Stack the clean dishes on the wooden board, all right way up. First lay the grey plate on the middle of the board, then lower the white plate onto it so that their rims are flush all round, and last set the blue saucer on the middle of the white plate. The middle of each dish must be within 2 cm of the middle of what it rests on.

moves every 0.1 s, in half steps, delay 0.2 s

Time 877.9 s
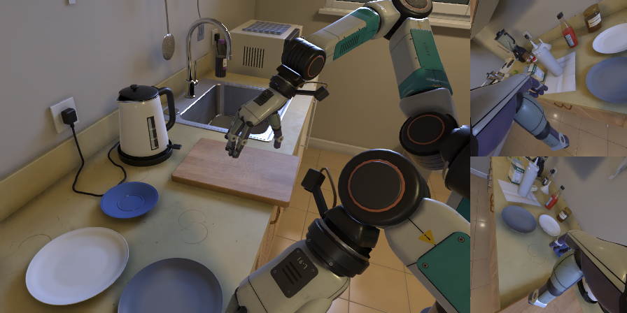C533 R519595403500600500410500456093t515490622i521603619m504605623r487605619l472601598e607528459 L515595300500600500590500544093t515510622i521397619m504395623r487394619l472398598e584565244

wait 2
Ri501500500r500493502l500498501
Ri502500500m501500500r500464501l501481507
Rm502500500r501442485l504457503
Rm502500500r503440464l509440482
Ri501500500r504463462l509453467
Rr503485473
Rl502495488
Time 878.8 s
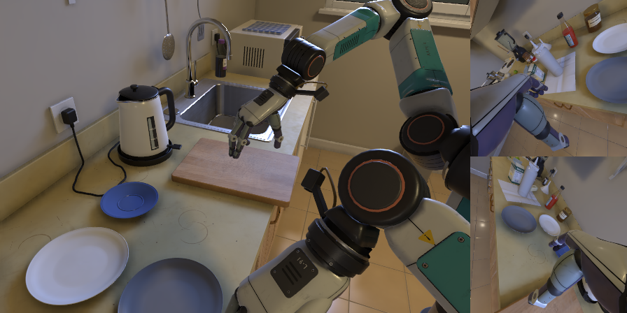C533 R519595403500600500410500456093t515490622i523603619m506605623r490539598l477546595e607528459 L515595300500600500590500544093t515510622i521397619m504395623r487394619l472398598e584565244

Rr500499495l502498494
R500502496502492499500t500504500i500497501m500496500r500500497
R496506491502482496500t500507500i500494502m500493500
R492508488503472493500t500510500i500491503m500490500
R493512485505468492500t500511500i500492502m500489500
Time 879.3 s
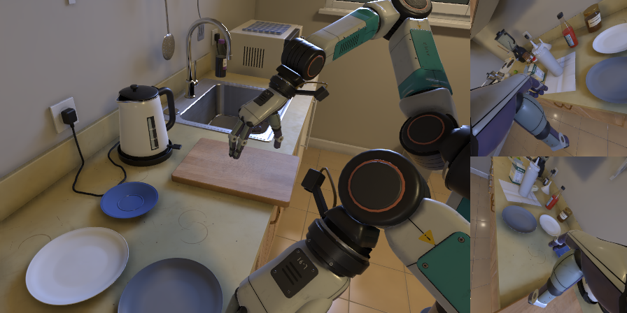C533 R519595403501600501412501452093t515492622i524602620m506603623r491532579l482532571e604530460 L515595300500600500590500544093t515510622i521397619m504395623r487394619l472398598e584565244

R494512483506466494500t500511500i500491502m500489500
R492512481506464494500t500511500i500491501m500489500 L502498499
R492512481507464493500t500510500i500490501m500489500
R492512484507464493500t500507500i500490500m500489500
R494512483507464493500t500505500i500489500m500489500
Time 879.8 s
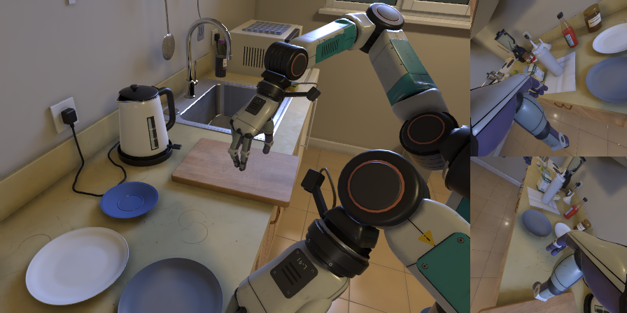C533 R517599399506600507432509427062t515509622i524587623m506586623r491532578l482532571e591541465 L515595300500600500590500544093t515510622i521397619m504395623r487394619l472398598e584565244

R492512481508464495500t500505500i500490500m500489500
R492512481508464497500t500506500i500490500m500489500
R494512483508464497500t500507500i500492500m500495500e449538495
R494512483509464496500t500507500i500494500m500495500e445544493
R495512482509464496500t500508500i500495500
